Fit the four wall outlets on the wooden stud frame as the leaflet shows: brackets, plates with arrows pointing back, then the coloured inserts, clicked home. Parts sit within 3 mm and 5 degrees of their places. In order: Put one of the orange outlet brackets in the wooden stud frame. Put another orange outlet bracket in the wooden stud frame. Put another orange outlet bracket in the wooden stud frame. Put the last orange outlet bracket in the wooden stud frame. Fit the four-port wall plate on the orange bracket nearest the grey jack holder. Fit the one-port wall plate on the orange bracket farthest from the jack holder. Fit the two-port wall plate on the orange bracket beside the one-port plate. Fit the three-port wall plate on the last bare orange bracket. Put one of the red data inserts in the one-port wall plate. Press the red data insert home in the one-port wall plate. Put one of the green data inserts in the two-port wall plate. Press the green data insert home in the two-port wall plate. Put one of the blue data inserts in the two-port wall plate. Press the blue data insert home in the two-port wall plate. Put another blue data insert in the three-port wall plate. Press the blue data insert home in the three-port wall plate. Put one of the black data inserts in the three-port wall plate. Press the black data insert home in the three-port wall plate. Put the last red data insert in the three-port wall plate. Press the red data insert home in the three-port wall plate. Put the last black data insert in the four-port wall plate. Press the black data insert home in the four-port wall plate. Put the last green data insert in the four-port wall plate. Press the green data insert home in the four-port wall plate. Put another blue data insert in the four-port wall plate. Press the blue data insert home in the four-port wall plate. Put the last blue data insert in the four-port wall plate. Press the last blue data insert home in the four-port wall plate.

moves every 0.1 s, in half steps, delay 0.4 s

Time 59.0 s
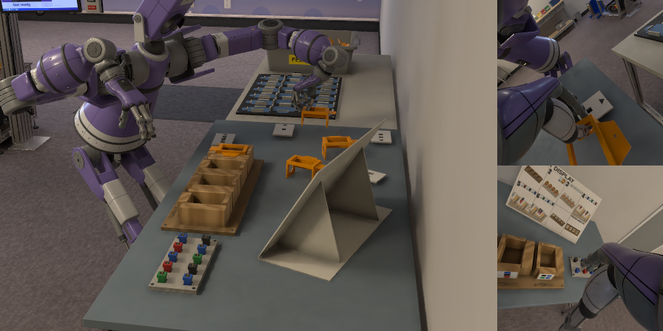C523 R426647664500600500576500435096t515488623i521606624m504606625r487607622e340632690 L550684820500600500597500477006t515464624i523443626m506443625r490459557e520626857

L487420477500482500500e491444493
L478438457502464501500e492468497
L468462440502450501500e498498503
L463484430500442503500e501522511
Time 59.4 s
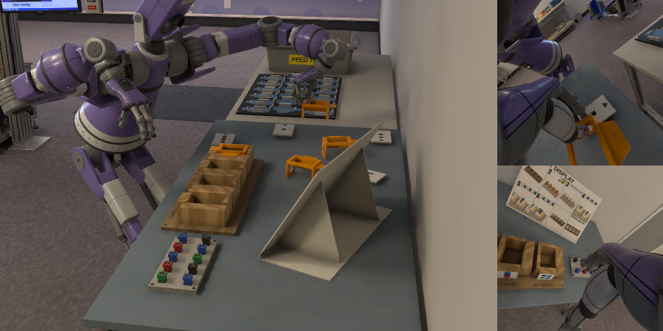C523 R426647664500600500576500435096t515488623i521606624m504606625r487607622e340631690 L550676819501600500597499477006t515464624i523443626m506443625r490458556e520623857

L463496430499442502500e498530519
L465500432497442500500e497528520
L463502430498442499500e496524518
L463500430498440499500e494522521
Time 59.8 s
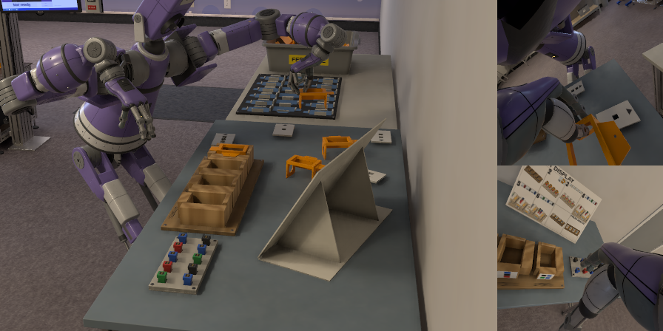C523 R426647664500600500576500435096t515488623i521606624m504606625r487607622e340632690 L545665810500600501600499504006t515464625i523443626m506443625r489457556e519616857

L462502429499440502500e495518516
L463500428497440500500e495518516
L464500429497440500500e495510513
L465502432497440500500
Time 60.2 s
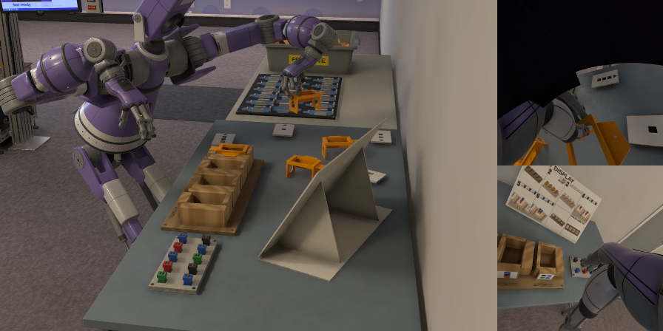C523 R426647664500600500576500435096t515488623i521606624m504606625r487607622e340631690 L537664796501600501590499543006t515464625i523443626m506443625r489457556e518621860

L463502428498440499500
L464502429498442499500
L464500429498442499500
L463500430498440499500
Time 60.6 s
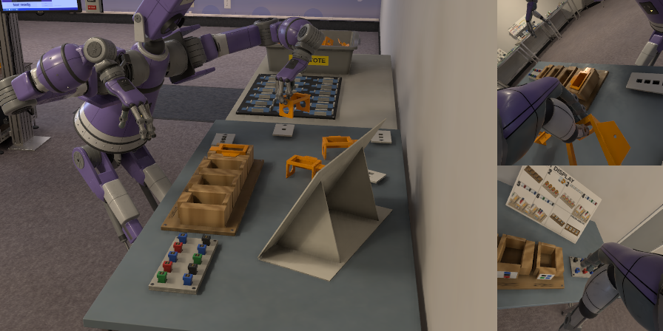C523 R426647664500600500576500435096t515488623i521606624m504606625r487607622e340631690 L530664781500600501565499576006t515464625i523443626m506443625r489457556e518624862

L462500429498442499500
L463500428498442499500e517484455
L464502429498442499500e520484442
L463502428497440500500e518474428
